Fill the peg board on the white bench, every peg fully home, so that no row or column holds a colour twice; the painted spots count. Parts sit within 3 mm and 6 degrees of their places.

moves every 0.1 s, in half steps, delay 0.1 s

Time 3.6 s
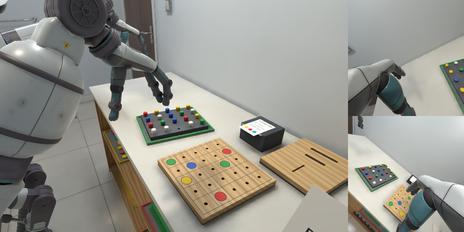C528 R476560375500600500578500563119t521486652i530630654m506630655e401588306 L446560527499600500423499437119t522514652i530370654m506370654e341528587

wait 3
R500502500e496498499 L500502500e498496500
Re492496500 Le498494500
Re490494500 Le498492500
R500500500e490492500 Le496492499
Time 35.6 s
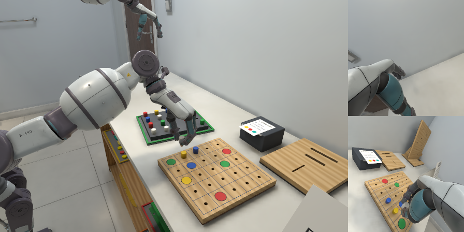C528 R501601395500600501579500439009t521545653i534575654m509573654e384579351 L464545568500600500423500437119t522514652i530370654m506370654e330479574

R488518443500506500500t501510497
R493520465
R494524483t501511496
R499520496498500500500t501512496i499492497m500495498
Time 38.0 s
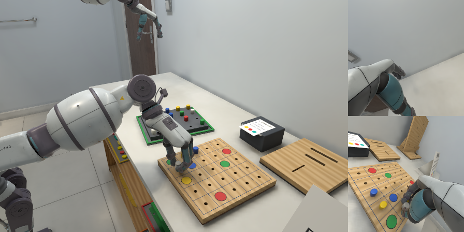C528 R498615384500600500577500436009t521544653i533575654m508573654e377581347 L464545569500600500423500437119t522514652i530370654m506370654e330479574

R500522500
hold
Rt501512496i498492497
Rt501513496i498491497m500495498
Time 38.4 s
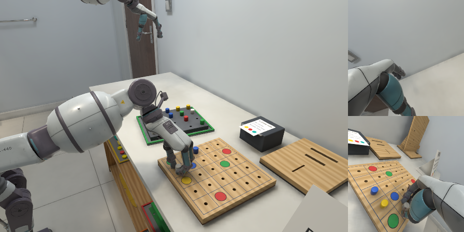C528 R498618384500600500577500436009t521544653i534575654m508572654e376581348 L464545569500600500423500437119t522514652i530370654m506370654e330479574

hold
Rt501507498i499496499m500498499
Rt501500500i501500500m500500501
Rt500499500i500501500m500501500
Rt500499500
Rt500499500i499501500m500501500
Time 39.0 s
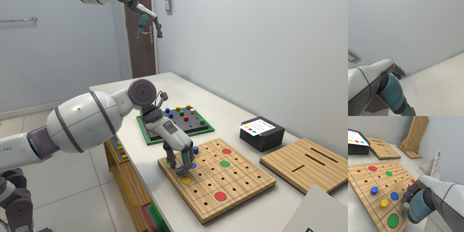C528 R498618384500600500577500436011t521543653i534576654m508573654e376581347 L464545569500600500423500437119t522514652i530370654m506370654e330479574

Rt500498500i500501500m500502500
Rt500496500i500503500m500504500
Ri500504500
Rt500496500
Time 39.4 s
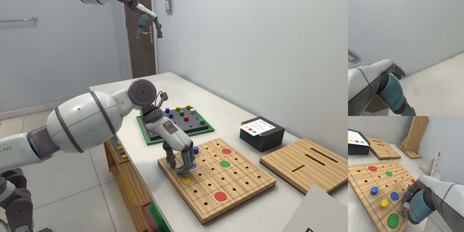C528 R498618384500600500577500436015t521542652i533577654m508577654e376581347 L464545569500600500423500437119t522514652i530370654m506370654e330479574

Rm500500499
R500494500m500499500
R500480500t500498501e506494491
R500458502t500497501i500500501m501502501
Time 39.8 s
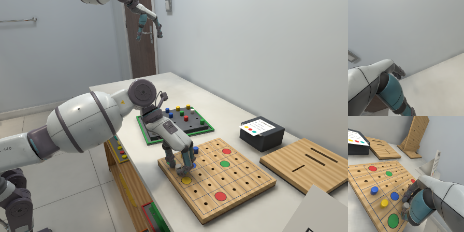C528 R498618384500600500577500436020t521539652i533580654m508577654e377581347 L464545569500600500423500437119t522514652i530370654m506370654e330479574

R502442508t501501500m501501500
R504434528t501499500i500499500m501502500
R507436554500496500500
R511452582500494500500m500501501
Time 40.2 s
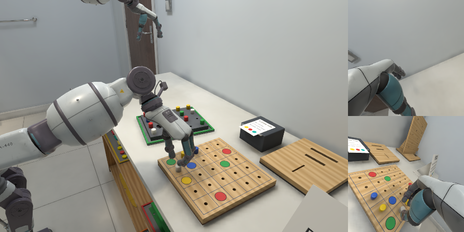C528 R498606388500600501577500436021t521537653i533580655m509579654e381579349 L464545568500600500423500437119t522514652i530370654m506370654e330479574

R513472603500492500500
R514490616500492502500e546498566
R514496620500490502500
R516498617500490500500
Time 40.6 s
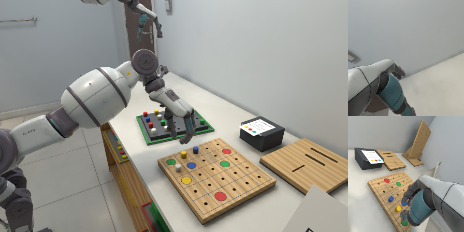C528 R501601408500600500580500440022t522537653i533579654m509579655e390579361 L464545569499600500423500437119t522514652i530370654m506370654e330479574

R514500620500490500500
R514500620500490500500
R515500620500490500500
R514500620502490498500
